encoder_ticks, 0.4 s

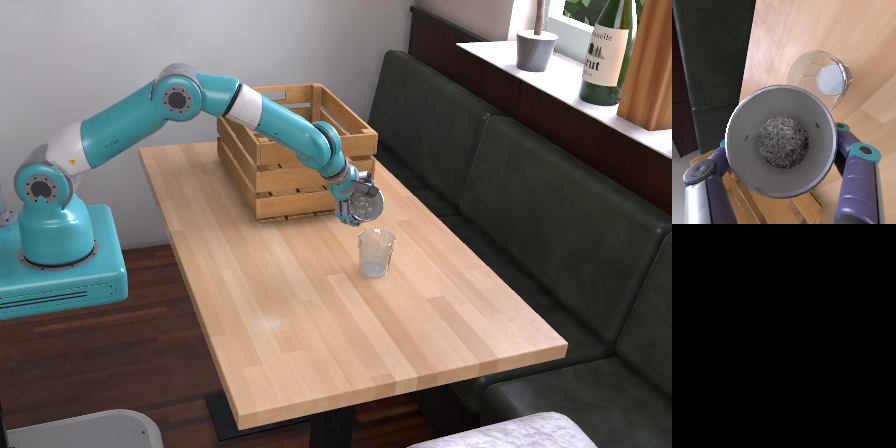R joints 17 49 70 32 45 91, 661 -75 910, 58 28 -77, -65 -41 -64, 68, tips 0 -44 122, 10 38 123, -10 39 123. Torso joints 495. Camera 76 -1326 1600, 34 81 -47, 93 -36 6
2236,2600,2840,2415,2562,3084,68,0,-44,122,10,38,123,-10,39,123,495

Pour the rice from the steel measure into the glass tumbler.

2207,2683,2724,2440,2601,3137,53,0,-16,118,10,13,119,-10,16,120,495
